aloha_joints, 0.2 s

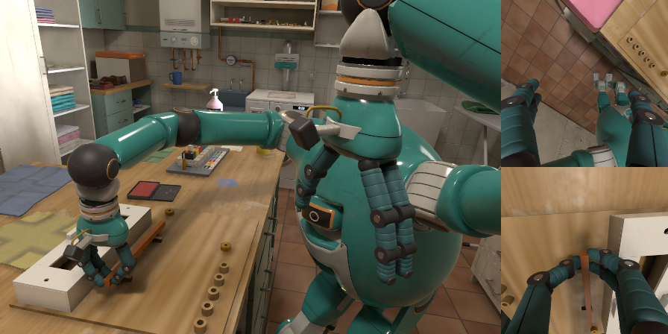R joints 121 31 -80 58 96 -96 91, 605 -31 53, -1 -10 -100, 79 -61 5, 6, tips 0 -12 145, 12 11 147, -12 12 147. L joints 147 94 -78 110 -53 115 -34, 370 295 292, 0 0 -100, 0 -100 0, 126, tips 0 75 145, 12 -74 147, -12 -74 147. Torso joints 392. Base. Camera 616 531 485, -44 -82 -36, -89 45 5
[2.565, 1.640, -1.354, 1.912, -0.925, 2.007, -0.595, 1.00, 0.000, 0.075, 0.145, 0.012, -0.074, 0.147, -0.012, -0.074, 0.147, 2.106, 0.535, -1.391, 1.007, 1.668, -1.668, 1.585, 0.05, 0.000, -0.012, 0.145, 0.012, 0.011, 0.147, -0.012, 0.012, 0.147, 0.392, 0.000, 0.000, 0.000]

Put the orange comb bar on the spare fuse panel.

[2.565, 1.640, -1.354, 1.912, -0.924, 2.007, -0.595, 1.00, 0.000, 0.075, 0.145, 0.012, -0.074, 0.147, -0.012, -0.074, 0.147, 2.179, 0.557, -1.360, 0.986, 1.701, -1.754, 1.565, 0.00, 0.000, 0.010, 0.133, 0.012, -0.007, 0.138, -0.012, -0.006, 0.138, 0.392, 0.000, 0.000, 0.000]
